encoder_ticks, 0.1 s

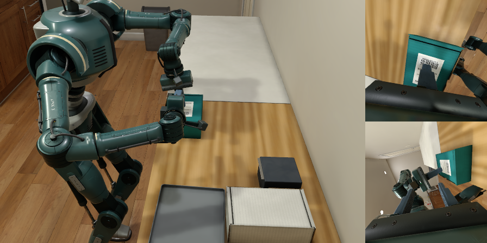R joints 43 63 -44 97 148 -70 9, 428 -182 1071, -8 98 -18, 1 -18 -98, 60. L joints 89 12 -92 104 -103 90 7, 413 -19 976, 21 3 -98, -97 -9 -21, 0. Torso joints 420. Base. Camera 607 -1212 1673, -13 83 -54, 99 16 0
2534,2762,1548,3157,3735,1251,2145,60,3062,2188,1001,3229,871,3074,2128,0,420,0,0,2048

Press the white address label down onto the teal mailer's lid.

2534,2769,1556,3142,3742,1229,2141,60,3111,2234,1049,3274,932,3118,2118,40,420,0,0,2048
